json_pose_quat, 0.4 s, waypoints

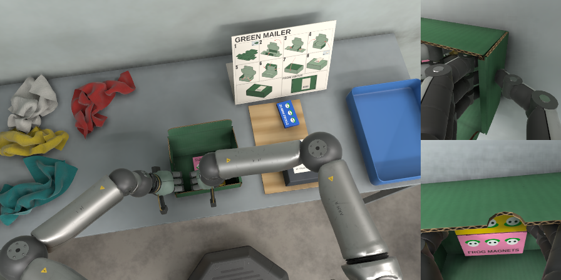R 493 52 24, 14 0 -99, 1 100 0, 93, tips 0 -58 145, 23 52 147, 0 52 147, -23 53 147. L 493 176 55, 13 -37 -92, 5 93 -37, 5, tips 0 12 144, 23 -9 147, 0 -10 146, -23 -10 146. Base. Camera 218 104 1302, 31 -6 -95, -17 -99 0
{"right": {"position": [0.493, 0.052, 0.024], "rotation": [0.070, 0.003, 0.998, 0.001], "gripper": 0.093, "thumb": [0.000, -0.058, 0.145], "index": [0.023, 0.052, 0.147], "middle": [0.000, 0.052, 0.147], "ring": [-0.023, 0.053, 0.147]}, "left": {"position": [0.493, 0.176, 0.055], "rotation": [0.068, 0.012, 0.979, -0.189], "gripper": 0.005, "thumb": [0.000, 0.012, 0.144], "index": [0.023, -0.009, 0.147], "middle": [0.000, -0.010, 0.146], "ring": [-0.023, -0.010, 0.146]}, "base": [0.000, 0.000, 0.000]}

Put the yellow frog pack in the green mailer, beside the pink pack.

{"right": {"position": [0.493, 0.053, 0.023], "rotation": [0.070, -0.001, 0.998, 0.002], "gripper": 0.099, "thumb": [0.000, -0.062, 0.145], "index": [0.023, 0.056, 0.146], "middle": [0.000, 0.056, 0.147], "ring": [-0.023, 0.056, 0.147]}, "left": {"position": [0.493, 0.175, 0.055], "rotation": [0.069, 0.012, 0.979, -0.191], "gripper": 0.000, "thumb": [0.000, -0.012, 0.132], "index": [0.023, 0.007, 0.139], "middle": [0.000, 0.003, 0.139], "ring": [-0.023, 0.009, 0.136]}, "base": [-0.001, 0.000, 0.000]}
